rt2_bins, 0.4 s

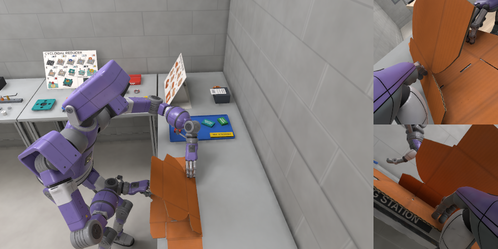R 346 57 -10, 62 24 -75, 70 27 66, 58, tips 15 10 124, 24 82 125, 6 84 125, -10 40 66. L 474 245 40, 0 0 -100, -30 95 0, 96, tips 15 36 106, 19 -130 106, 4 -130 108, -13 -131 105. Base. Camera 756 -667 1093, -24 74 -62, 95 31 0

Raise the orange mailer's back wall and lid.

0 128 128 128 128 128 128 140 128 128 128 128 128 128 128 127 128 128 128 128 131 129 129 126 129 127 0 128 128 128 129 128 129 128 128 128 128 128 128 128 128 128
